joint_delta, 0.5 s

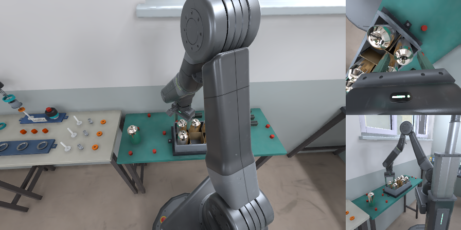R joints -75 39 100 0 41 67, 237 398 124, 0 0 -100, -13 99 0, 75. Torso joints 487. Base. Camera -119 62 745, 43 50 -75, 76 -65 0

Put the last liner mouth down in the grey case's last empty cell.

R402468448500584598500 B500500500
